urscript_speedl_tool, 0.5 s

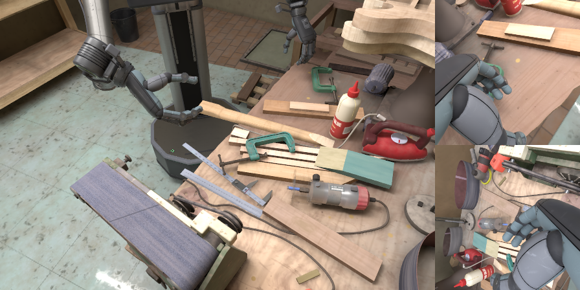R -91 457 577, 94 17 30, 9 72 -69, 55, tips 18 19 148, 25 92 149, 5 92 149, -15 93 145, -33 95 130. L 281 703 1123, -24 97 8, -60 -21 77, 67, tips 17 -13 148, 25 -98 149, 4 -98 149, -15 -98 145, -33 -101 130. Camera 1495, -5 75 66, 100 7 0

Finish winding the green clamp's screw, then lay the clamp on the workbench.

halt
